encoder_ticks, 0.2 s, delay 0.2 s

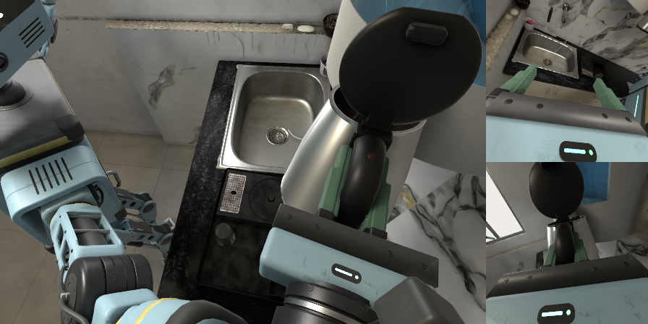R joints 0 114 52 29 -29 89 -51, 369 -658 706, 86 50 -7, 50 -87 0, 21. L joints 82 66 -18 97 -62 86 -2, 437 346 514, 45 -77 -45, -75 -60 27, 110. Torso joints 500. Camera 218 -695 926, 27 43 -86, 79 -61 -6
2048,3350,2636,2384,1720,3055,1471,21,2976,2802,1846,3155,1340,3029,2020,110,500

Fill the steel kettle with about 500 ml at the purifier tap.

2051,3346,2637,2392,1721,3049,1473,0,2974,2803,1847,3155,1341,3028,2019,110,500
